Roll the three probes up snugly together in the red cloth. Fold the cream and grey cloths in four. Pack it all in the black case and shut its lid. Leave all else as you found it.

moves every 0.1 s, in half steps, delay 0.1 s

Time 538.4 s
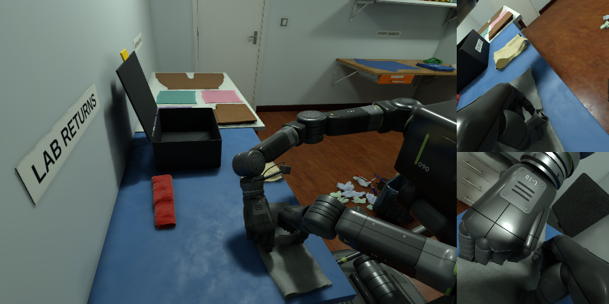C532 R532638359512599502518500402035t515512624i515581625m506543575r490540566l478539560e575584434 L555638363502600500518499402009t515470624i516435624m507456570r490459562l478460556e609572286

Rt501517498i502483498m500500497r500500497 L503506499t500512501i499489501m500500502r500500502l501501502
Rt501518497i502482497m500500497l501500497 Lt500512501i499488501m500500502r500500502l501501503
Rt500513498i501488498m500500497r500500497l500500497 Lt500511500i500489501m500500502r500500502l500500502
Rt500505500i500496500m500500497r500500497 Lt500509500i500491501l500500501
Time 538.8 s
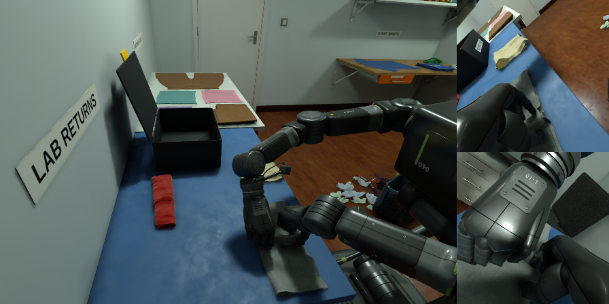C532 R532638359512599503518501402014t516526623i517566623m506543572r490540564l479539557e575584433 L555638363502600500518499402021t515478624i515429625m507456573r490459565l479461559e609572286

R503504502t499500501i499501501m500500497r500500497l500500498 Lt500507500i500492501
Rt499498501m500500497r500500497l500501498 Li499492501
Ri499502501m500500497r500501498
Rt499497501i499503501m500501498 Li499493500
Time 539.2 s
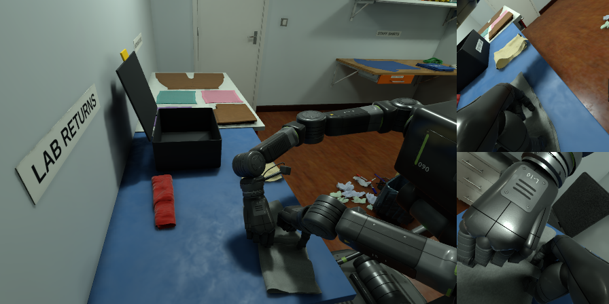C532 R532638359512599503518501402007t516531623i516562623m506543568r491540560l479540554e575584434 L555638363502600500518499402032t515487624i515424625m507456574r490459566l479461560e609572286

Rt499496501i499504501m500501500r499501501 Lt500496500i500501500
Rt499492502i499507502m500500502r500500502l500500502 Lt501489499i501510499m500500499r500500498l500500498
Rt499489502i499511502m500498505r500500506 Lt501483498i502516498m500500497r500500497l501500497
Rt499488501i499512501m500500507l501497504 Lt501483497i502518497
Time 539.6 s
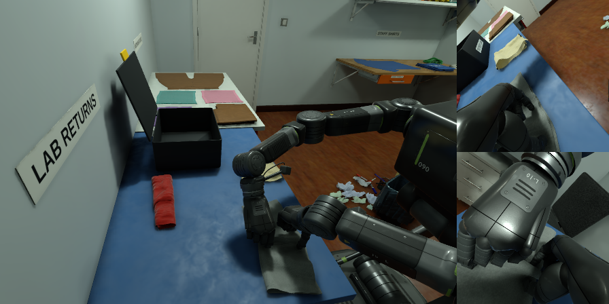C532 R532638359512599503518501402009t516530623i516564624m506544567r490541560l478541554e575584433 L555638363502600500518500402029t515483624i515424625m507456574r490459565l479461559e609572286

Rt499489501i499511501r500500504l501498503 Lm500500497r500500497l501499497
Rt499491500i499510501m500500502l500499503 Lt500496500i500504500m500500497r500500497
Rt499493500i499508501m500500501 L503504499t500501501i499499501m500500497l500500498
Rt500494500i500507501 L503506499t500503502i499497502m500500497r500500497l500500498
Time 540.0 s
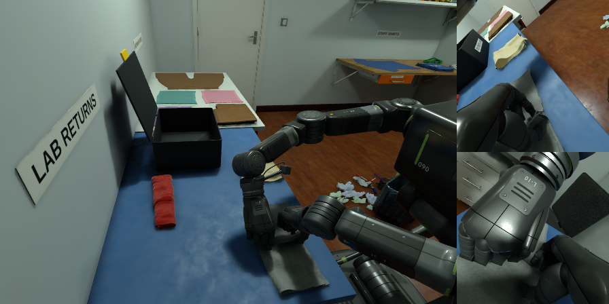C532 R532638359512599503518500402024t515519624i515573625m506543574r490540566l479538558e575583434 L555639363502600499518499402005t516468622i517440623m507456570r490459561l479460555e609572286

R502506501t500496500i500507501 Lm500500497r500499498
Lm500500499l500499499
Rt500504500i500499500 Lt499503501i499495501m500500501r500499501l500500501
Rt500512499i500491499m500500498r500500498l500501499 Lt500507501i499492502m500500502r500500502
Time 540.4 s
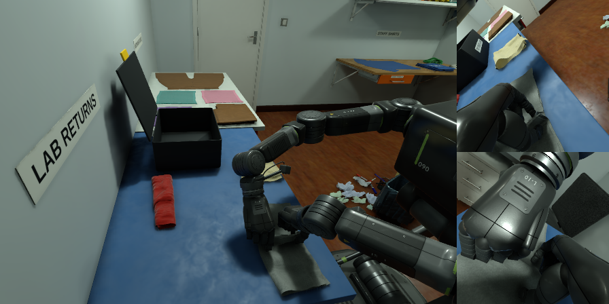C532 R532638360512599502518500402031t515514624i515576625m506543574r490540566l479539559e575584434 L555638363502600499518499402005t516468623i516440623m507456566r490459559l479460553e609572286

Rt501518497i501484497m500500497r500500497l501500497 Lt500511501i499487502m500500502r500502504l501502503
Rt501518497i502483497m500500497l501501497 Lt500511501i499487502m500502504r500503504l501502503
Rt500511498i501489498m500500497r500500497 Lt500510501i499486501m500502504r500502503l501501503
Rt500503500i500498500m500500497r500500497l501501498 L504508500t500508501i499487501r500500502l500500502
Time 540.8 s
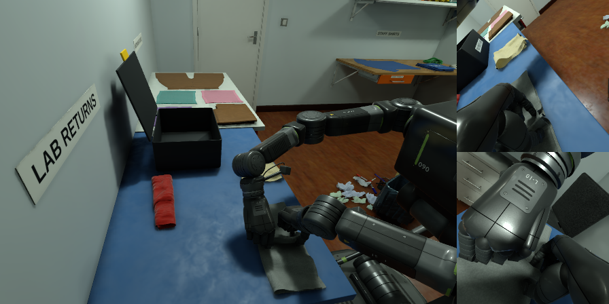C532 R532638359512599503518500402007t516530622i516562623m507543571r491540563l479539557e575584433 L555638363502600500518499402015t515476624i516434624m507457569r490461563l479462556e609572286

Rt499498501i499502501m500500497l500500498 Lt499506501i499488501m499498503
R502504504t499497502i499503502m500500497r499500497l500500498 L503506499i499491501r500499501l500500501
Rt499496502i499504502r499501498l500501498 Li499493501r500499501
R502506504i499503502m500501499l500501500 Ll500499501
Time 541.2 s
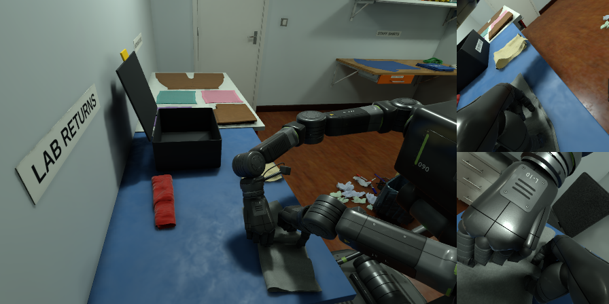C532 R532638359512599503518501402003t516534622i516559623m507543567r490540560l479540554e575584433 L555638363502600500518499402027t515482625i515424625m506457573r490461565l479462559e609572286

Rt499496501i499504501m500501501r500501501 Lt500498500i500499501
Rt499493501i499508501m500500502r500500503l501499502 Lt501491499i501506500l500499500
R502506501t499490501i499512501m500501504r500499504l501498503 Lt501484497i501513498m500500497r500500497l500500497
Rt499489502i499512502m499501504r500500504l500499502 Lt502481496i502518497l501500497
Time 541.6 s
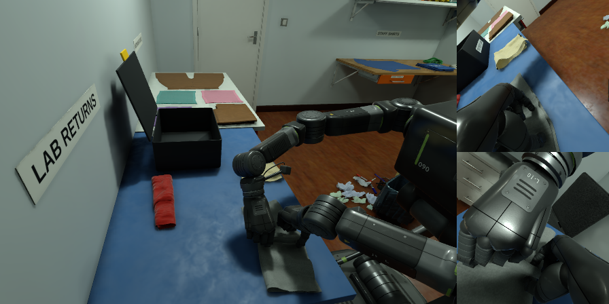C532 R532638360512599503518501402007t515531623i516562624m507544568r490541561l479540555e575584434 L555638363502600500518500402023t515478624i515424625m506456574r490460566l479461559e609572286

Rt499489502i499511502m499501503r500501503l500500502 Lt501485497i502516497m500500497r500500497
Rt500491501i499510501m500500502r500500502l500500502 Lt500494499i501507499m500500497r500500497l501499498
Rt500492500i499509501m500500502r500500502 L503506499t500500501i500500501m500500497l500500498
R502506504i499508501l500500502 Lt499503501i499498501m500500497r500500497l500500498
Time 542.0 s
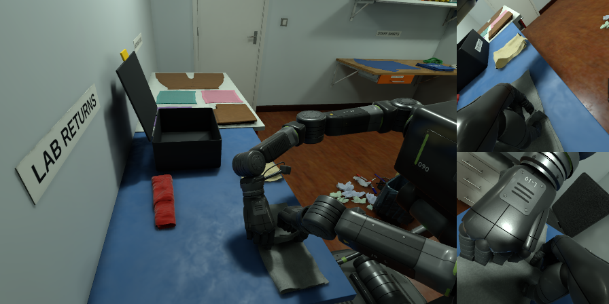C532 R532638359512599503518500402021t515522624i515571625m506545572r490541565l479539558e575583434 L555639363502600500518499402000t516463621i517440623m506456569r491460561l479460556e609573286

Rm500499501r500499501 L503506499t499503502i499497502m500500497l500500498
Rm500499501 L503508499i499496502m500499498r499499499l500499499
Rt500503500i500499500m500499501 Lt500504501
Rt501511499i501491499m500499499r500500498l501500499 Lt500508501i499492501m500500502r500500502l500500502
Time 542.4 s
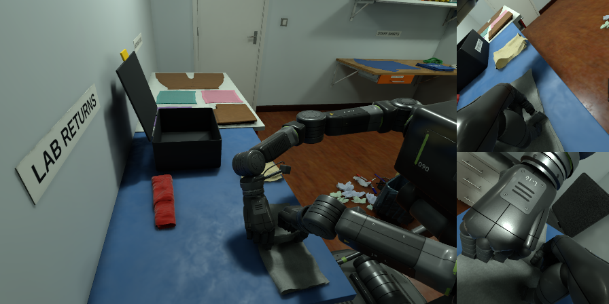C532 R532638360512599502518500402026t515517624i515573625m506544573r490540566l478539559e575584434 L555638363502600500518499402001t516464623i517441624m506456566r490460559l479460554e609572286

Rt501517497i502485497m500500497r500500497l501500497 L503508499t499512502i498489502m500503505r500502503l500500503
Rt501517496i502483496m500500497r500500497 Lt499512502i498489502m500502505r500500506l500501503
Rt500511498m500500497r500500497l501500497 Lt500511502i499489502m500501504r500499504
Rt500503500i500498500m500500497r500500497 L503508499t500510501i499490502r500499503l500500502
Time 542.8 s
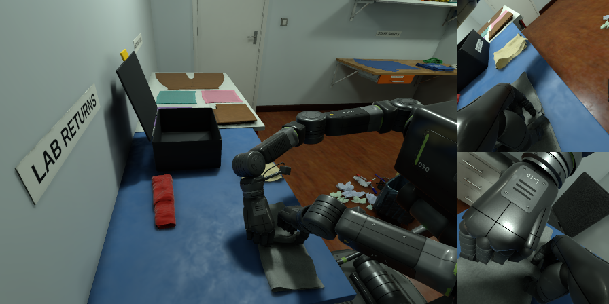C532 R532639360512599503518501402001t516534621i517558622m506544571r490540563l479539557e575584434 L555638363502600500518499402011t515472624i516435624m506458571r490460564l478460557e609572286

R502502501t499498502i499503502m500500497r500500497l500500498 L504508498t500509500i499490501m500500502l500500502
R502504501t499496502i499504502m500500497r500500497l500500498 Lt500507500i499491501m500499502
Rm500500497r500501498l500501498 L504508500i499491501
R502506501m500500499l500501499
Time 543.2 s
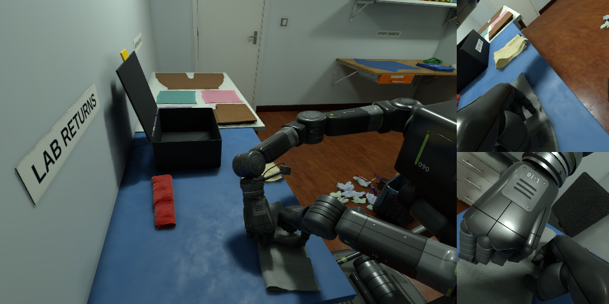C532 R532639359512599503518501402000t516535622i517558623m506544567r490540559l479540554e575584434 L555638363502600500518499402023t515481624i515429625m506457573r490460566l478460559e609572286

Rt499496502i499504502m500500501r500501501l500501501 L503506502t501497500i500499500
Rt499493502i499507502m500501503r500500502l500500503 Lt501489499i501508499m500499499r500500499l501500499
Rt499490502i499511502m500500504r499501504l500499503 Lt502482497i502515497m500500497r500500497l501500497
Rt499489502i499511502r499500504l500500503 L503508499t501483496i502516496m500500497
Rt498489501i498511501m500500502r500500504l500500502 Lt500488497i501512497m500500497r500500497l501500498
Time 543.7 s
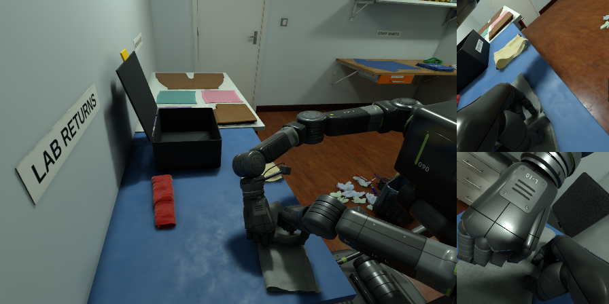C532 R532638359512599503518501402004t516533623i516561624m506544569r490541561l479540556e575584433 L555638363502600500518499402012t516472623i516435624m506457572r490460565l479460558e609572286

R502506504t498490501i498510501m500500502r500500502l500500502 Lt500497500i500503500m500500497r500500497l501499498
Rt498491501i498509502m500500502r500500502 L502504501t499502502i499498502m500500497l500499498
Rt499493501i499508502m500500502 L502506501i499497502m500500497r500500497l500500498
R502506501i499507501m500500502l501499501 Lt500503502m500500497l500500498
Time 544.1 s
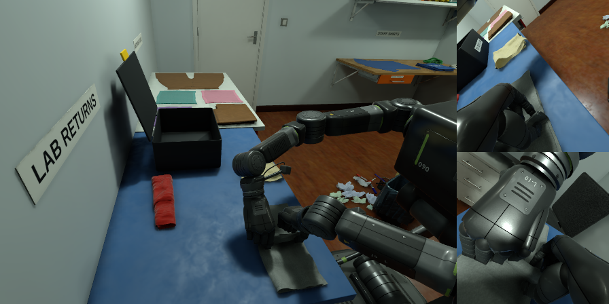C532 R532638359512599503518501402016t515525624i515568625m506544571r490541565l478540558e575584434 L555639363502600499518499402000t516464622i517444622m506457569r490460561l479460555e609573286

R502506501 L503508499m500499499r500499499l500500499
Rt500506499i500497499 Lt499503501i499496501l500500501
Rt501513498i502488498m500500499r500500498l500500498 Lt499506501i499493502m500500502r500500503
Rt501519496i502482496m500500497r500500497 L503508499t499510501i499490502m500502505r500500504l500501505
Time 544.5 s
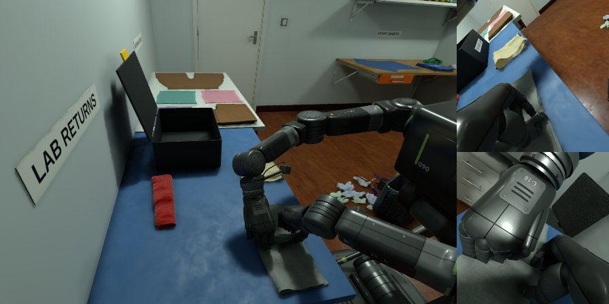C532 R532638360512599503518500402021t515521625i515571625m507544573r490540566l479539559e575584434 L555638363502600499518499402000t516464623i516443623m506456566r490459559l479460553e609573286

Rt501517496i502484496m500500497l501500497 Lt499510502i499489502m500503505l500501505
Rt501509498i501493498m500500497r500500497l501501497 L503506499t500510502i499489502m500501504r500500502
Rt500501500i500500501m500500497r500500497 Lt500508501i499489502r500500502
R502502501t499499501i499502501m500500497r500500497l500500498 Lt500508501i498490502m500499501l501500501
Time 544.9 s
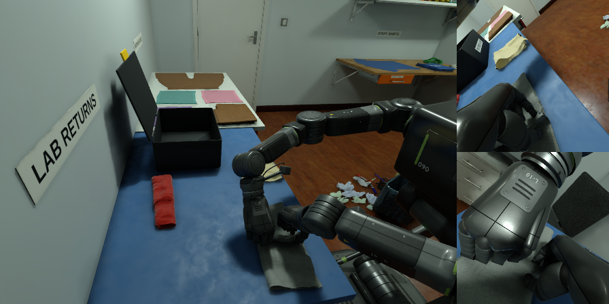C532 R532639360512599503518501402000t516537622i517555622m507544570r490540563l479539556e575584433 L555638363502600499518499402008t515471624i516437624m506458572r490459563l478461558e609572286

R502504501t499498501i499503501m500500497r500500497l500500498 Lm500499501r500500502
Rt499497501i499503501m500500497r500501498l500501498 Li498492501m500499501
Ri499503502m500500499l500501500 L503508499i499492501m500499501
Rt499496502i499504502m500500502r500501501l500500501 Lm500499501
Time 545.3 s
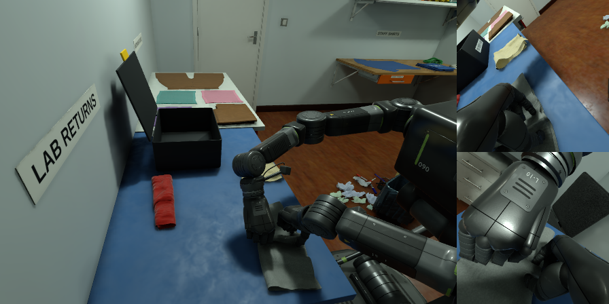C532 R532638359512599503518501402000t516537622i516557623m507544566r490541559l479541553e575584433 L555638363502600500518499402018t515477625i515432625m507457573r491460566l479461559e609572286

Rt499496502m500500503r500500502l500499502 Lt500501500
Rm500500503r500500503l501499503 Lt501499500i500498501
Rm499500503 Lt501491499i501507499m500500499r500500499l500500499
Rr500500502 Lt501484497i502514497m500500497r500500497l500500497
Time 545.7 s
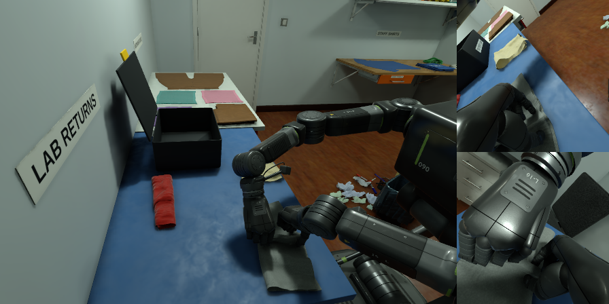C532 R532638359512599503518501402000t516536623i516557624m507544569r490541562l479540556e575584433 L555638363502600500518499402018t515477625i515431626m507456574r491460566l479461559e609572286

Rm500500502r500499502l500500501 Lt501483496i502517496
Rm500500502l500500501 Lt500490497i501510497m500500497r500500497l501500497
Rl500500501 Lt500498500i500501500m500500497r499500497
Rl500500501 Lt500502501i500498501m500500497l500500498
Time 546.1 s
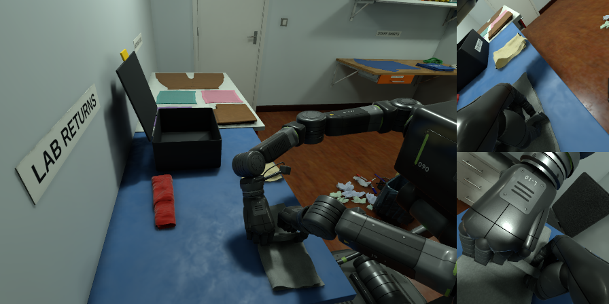C532 R532638359512599503518501402000t516536623i516557624m506544572r490540564l479540557e575584433 L555639363502600499518499402000t516463622i516444623m507456570r491460562l479461556e609573286

R502508504r500500501 Li500497501m500500497r500500497l500500498
R502506504 Lt500503501i499497501m500500499r500500499
Rt499494501i499506501m500500501l500500501 Lt500505502i499494502m500500502r500500502l500500502
R502504501t499492501i499508501m500500502r500500501 Lt499508502i498492502m499500505r500500504l500500502
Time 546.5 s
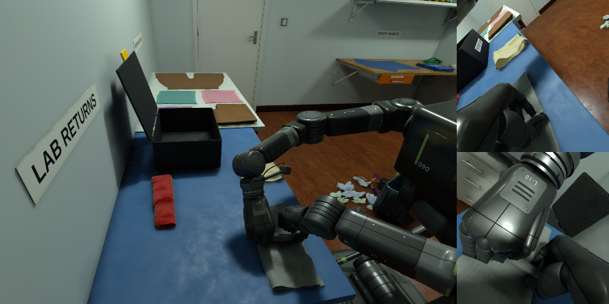C532 R532638359512599503518501402000t516536623i516558624m506544572r490540565l479540558e575584434 L555638363502600499518499402000t516464622i516443623m507456567r490460560l479461554e609573286

R502502501t499492501i499508501l500500501 Lt500509502i499491502m499500505r500501504l500500504
Rt499492501i499508501r500500501 L503504499t500509501i499492502m500500505r500500502
Rt500493501i499507501 Lt500508501i499493502m500500502r500500502
Rt500498501i499502501 Lt500504501i499495502m500500501l500500502
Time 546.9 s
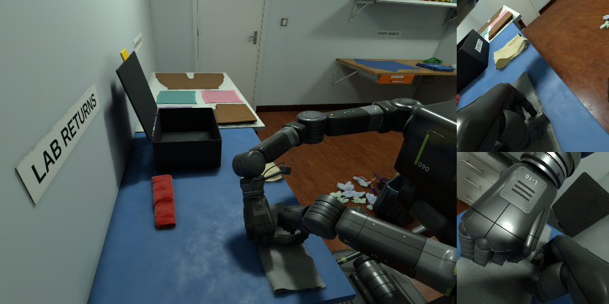C532 R532638359512599503518501402009t515529624i515564624m506544574r490540566l478539559e575584433 L555638363502600499518499402010t515471624i516437625m506457574r490461564l479461558e609572286

R502502504t500506499i500498500 L503504502t500499500i499497501r500499502
Rt501513497i501491498m500500497r500500498l501500498 Lt500491499i500504499m500500499r500499500l501500500
R501502503t501518495i502485496r500500497 L502504501t501485497i501510497m500500497r500500497l501500497
Rt501514496i502487496m500500497l501500497 Lt501483495i502514495r500500497
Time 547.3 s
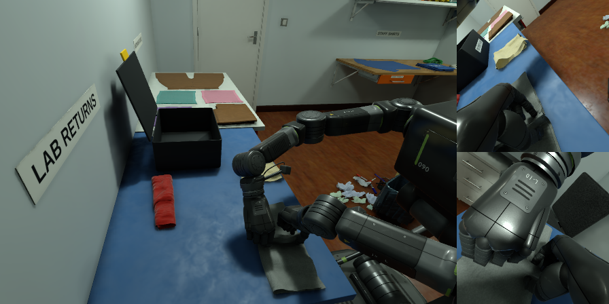C532 R532638360512599503518501402000t516537622i516559624m506544572r490540565l479539558e575584434 L555638363502600499518499402007t515469624i515438625m506457573r490460565l479461559e609572286

Rt501509497m500500497r500500497 Lt501486495i502512496m500500497r500500497
Ri501493497m500500497r500500497l500500498 Lt501490497m500500497r500500497l500500498
Rt500507498i501494498m500500497r500500497l500500498 Lt501491497i501507498m500500497l500500498
R503500502t500504499i501496499m500500497r500500497l500501498 L504502500t501492497i501506498m500500497r500500497l501499498
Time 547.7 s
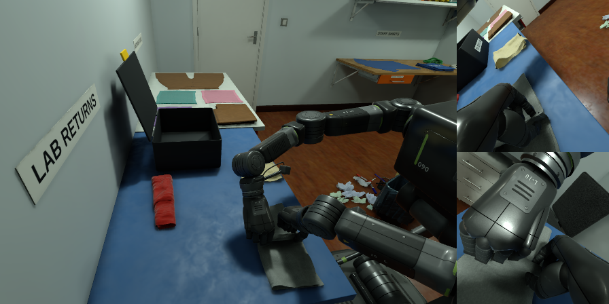C532 R532638360512599503518501402000t516540622i516556623m506544569r490540561l479540555e575584434 L555638363502600499518499402000t515461622i516444623m506457569r490460561l479461556e609572286

R503502502t500502500i500498500m500500497l500501498 Lt501495499i501504499m500500497r500500497l501499498
Rt500500501i500500501m500500497r500501498l500501498 Lt500498500i500501500m500500497l500499498
Rt500499501i500501501m500501498 L502504501t500499500i500500501r499499498
Rt500503499i500497499r499502500 Lt500495498i500504499m500499499r499498500
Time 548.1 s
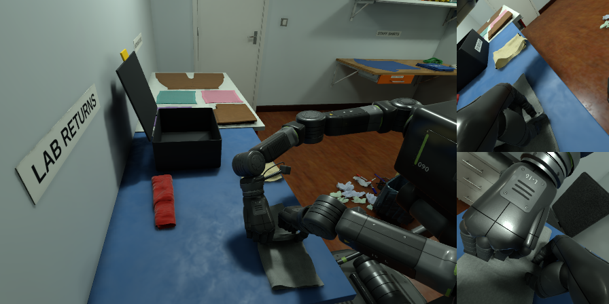C532 R532638360512599503518501402000t516540623i516557624m507544565r491540558l479541553e575584434 L555638363502600499518499402000t515462623i516444623m507456565r491460558l479460553e609572286

Rt500504499r499501499 L502504501t501492498i501507498m500499499r499498499l500499499
Rt500508497i501492497r499501499 L502502501t501488496i501510496m500499499
Rt501512496i502489496m500500499r500501499l500501499 Lt502487496i502510496m500499498l500499499
Rr500501499 Li502511496r500499499
Ri502489496m500500499r500501499 Ll500500499
R503500499m500500499r500501499 Lt501487495r500499499
Rt501512496
hold
R502502501i502488496
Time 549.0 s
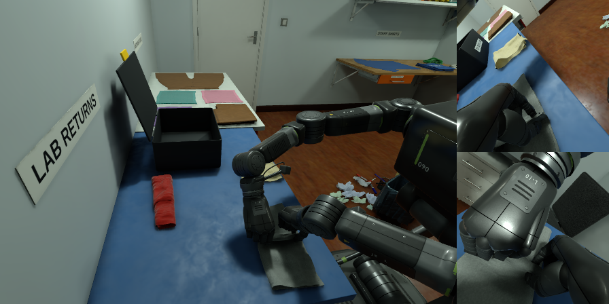C532 R532638360512599503518501402000t516541623i517556624m507545563r490543556l478542551e575584434 L555638363502600499518499402000t515461623i517445624m507455563r490457556l478458551e609572286

Li502512496
hold
Rt501513495
Ri502487495 Lt502486495
Li502512495
Lt501486495
hold
R503500502
R502494501 L503496499
R502488501500498500500 L503490499
R503484499 L504484500499498502500
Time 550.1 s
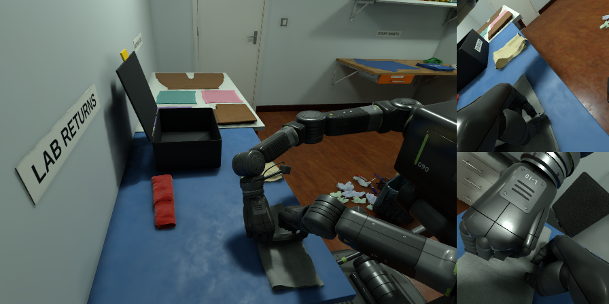C532 R532638360512599503518501402000t516540623i517556624m507545563r490543556l478542551e575584434 L555638363502600499518499402000t515461623i517445624m507455563r490457556l478458551e609572286

R504480500 L503480502
R503478502 L503480502
R502478501 L502480501
R500474500 L502474501
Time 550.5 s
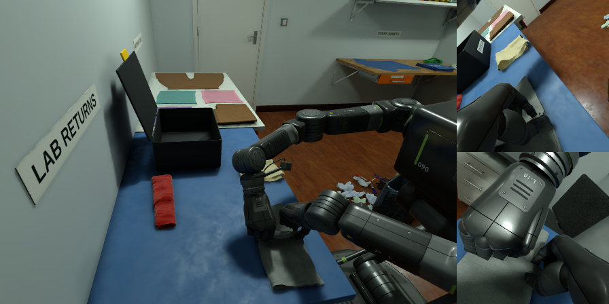C532 R532635360512599503519501402000t516540623i517556624m507545563r490543556l478542551e575582434 L556635363502600499518498402000t515461623i517445624m507455563r490457556l478458551e609570285

R502470501 L502468501
R502464501 L502464501
R503462502 L503464502
R503462499 L503462502
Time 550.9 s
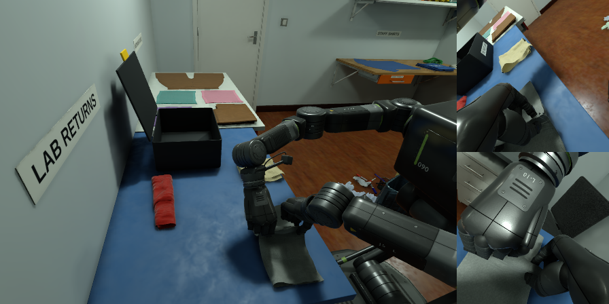C532 R532629360512599503519501402000t516540623i517555624m507545563r490543556l478542551e574580434 L556629363501600499518499402000t515461623i517445624m507455563r490457556l478458551e610568285

R503462499 L502462501e501476503
R502464501 L502462501e501476503
R502462501 L502464501
R503464502 L503466502
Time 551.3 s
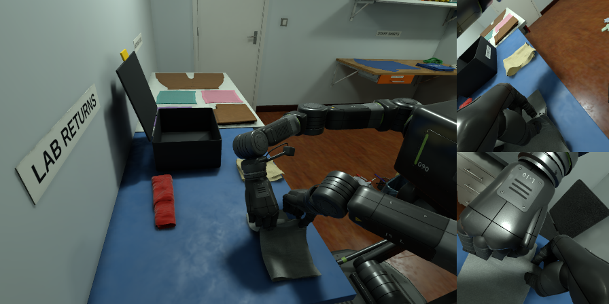C532 R532622359512599503519501402000t516540623i517555624m507545563r490543556l478542551e574576434 L556622363501600499518499402000t515461623i517445624m507455563r490457556l478458551e610564284

R503464502 L502464501
R502462501 L501462503
R503462499501500503500 L501462503
R503462499e500476496 L502462501
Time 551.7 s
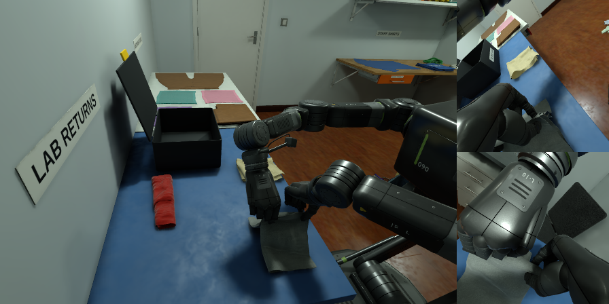C532 R532615359512599503519501402000t516540623i517555624m507545563r490543556l478542551e574573434 L556615363502600499518499402000t515461623i517445624m507455563r490457556l478458551e611561284

R503462502e501476498 L503464502
R503462502499500502500e501478498 L502462501
R503462502 L501462503
R502462501499500502500 L502462501
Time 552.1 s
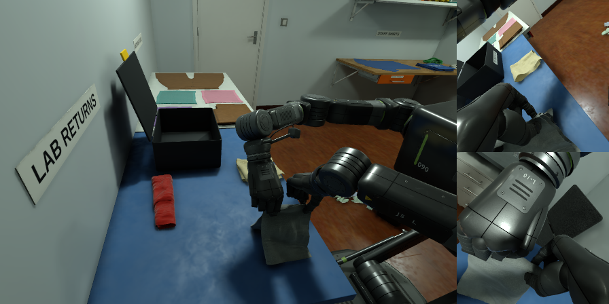C532 R532608359510599503519501402000t516540623i517555624m507545563r490543556l478542551e574568435 L556608363502600499518499402000t515461623i517445624m507455563r490457556l478458551e611558285

R502464501499500502500 L503464502
R503462499 L502462501
R504462500501500503500 L502460501e500478507
R503454502 L502454504
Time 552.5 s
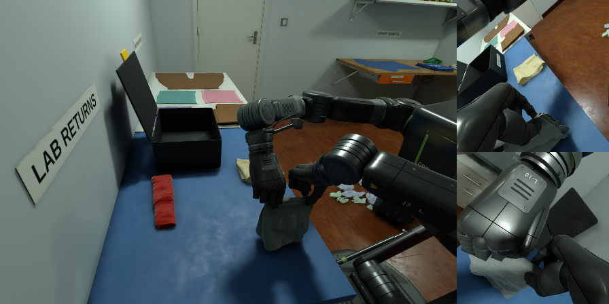C532 R532601359509600503519501402000t516540623i517555624m507545563r490543556l478542551e574565434 L556601363502600499518499402000t515461623i517445624m507455563r490457556l478458551e611555285

R502448504 L502450504
R502444504499500502500 L503446507
R503446507 L501446505
R503446507499500502500 L501446505
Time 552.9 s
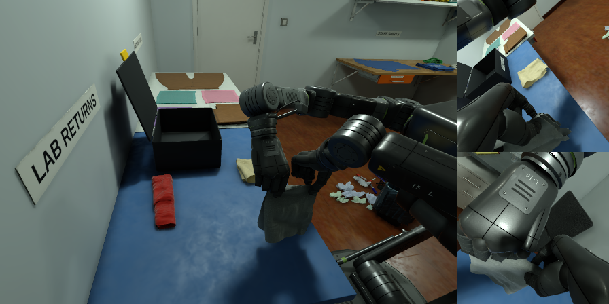C532 R532592359508600503519501402000t516540623i517555624m507545563r490543556l478542551e575560433 L556592364502600499518499402000t515461623i517445624m507455563r490457556l478458551e612550286

R503444507499500502500 L501444505e498474515
R502444504 L502444504e501474514
R504446505501500503500 L502444504e500474516
R504446505 L504446505e501476514
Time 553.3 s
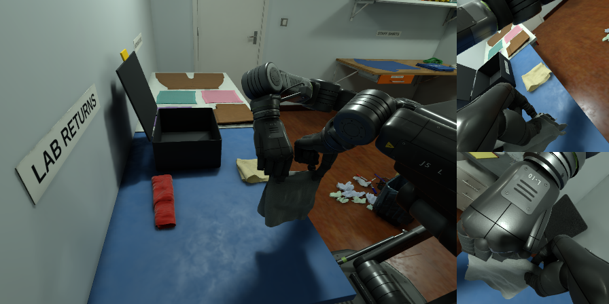C532 R532581360507600502519501402000t516540623i517555624m507545563r490543556l478542551e576555432 L556581365502600499518498402000t515461623i517445624m507455563r490457556l478458551e612546289

R503446507 L501446505
R504444505499500502500 L501444505
R504450505 L502450504
R502466504 L502464504
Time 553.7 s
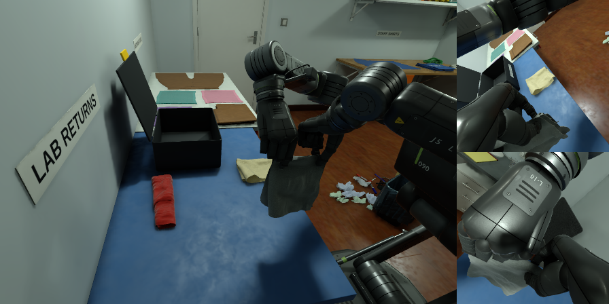C532 R532571361506600502519501402000t516540623i517555624m507545563r490543556l478542551e578549428 L556571365502600499518499402000t515461623i517445624m507455563r490457556l478458551e612541291

hold
hold
hold
hold
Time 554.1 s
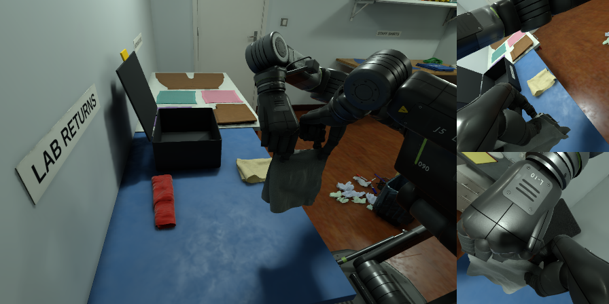C532 R532568361505600502519501402000t516540623i517555624m507545563r490543556l478542551e579546426 L556568366502600499518499402000t515461623i517445624m507455563r490457556l478458551e612539293

R503498502499500502500
L503498502
L503498502
R503498502
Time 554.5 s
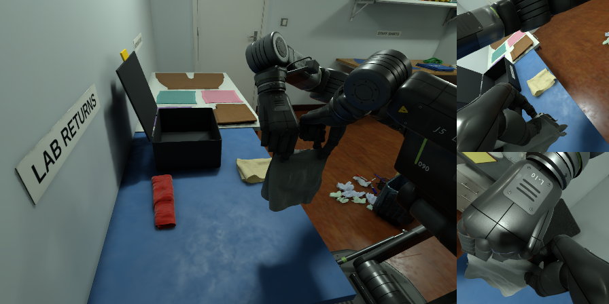C532 R532568361505600502519501402000t516540623i517555624m507545563r490543556l478542551e579546427 L556568366502600499518498402000t515461623i517445624m507455563r490457556l478458551e612539293

hold
hold
hold
hold
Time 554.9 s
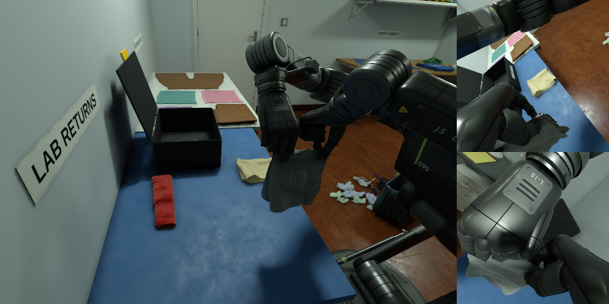C532 R532568361505600502519501402000t516540623i517555624m507545563r490543556l478542551e579547427 L556568366502600499518498402000t515461623i517445624m507455563r490457556l478458551e612539293

hold
hold
hold
hold
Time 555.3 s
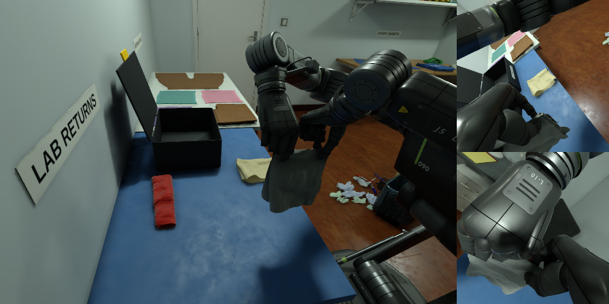C532 R532568361505600502519501402000t516540623i517555624m507545563r490543556l478542551e579546427 L556568366502600499518498402000t515461623i517445624m507455563r490457556l478458551e612539293

hold
hold
hold
hold
hold
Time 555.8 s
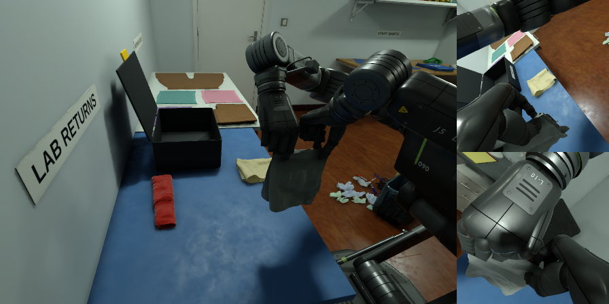C532 R532568361505600502519501402000t516540623i517555624m507545563r490543556l478542551e579546427 L556568366502600499518498402000t515461623i517445624m507455563r490457556l478458551e612539293

hold
B501498500
B503493500
B505485500
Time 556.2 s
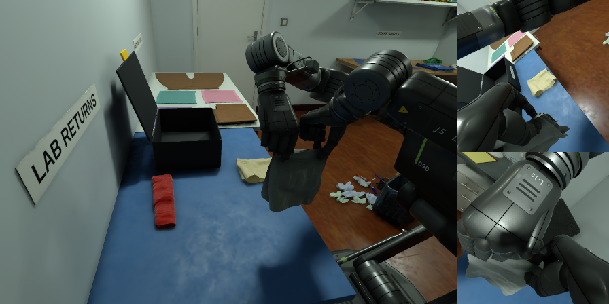C532 R532568361505600502519501402000t516540623i517555624m507545563r490543556l478542551e579546427 L556568366502600499518499402000t515461623i517445624m507455563r490457556l478458551e612539293

B508476500
B512468499
B515462499
B517456499
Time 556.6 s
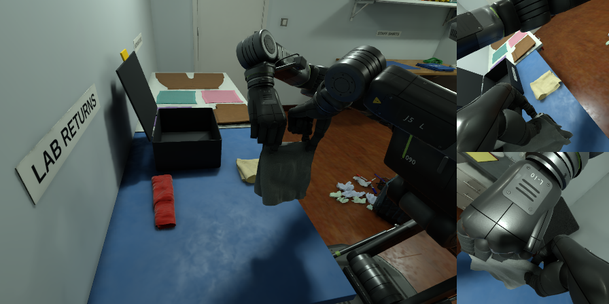C532 R526568372505600502519501402000t516540623i517555624m507545563r490543556l478542551e574547435 L550568376502600499518498402000t515461623i517445624m507455563r490457556l478458551e608539301

L508498495500500500500 B519449500
B521444500
B521441500
B522437500
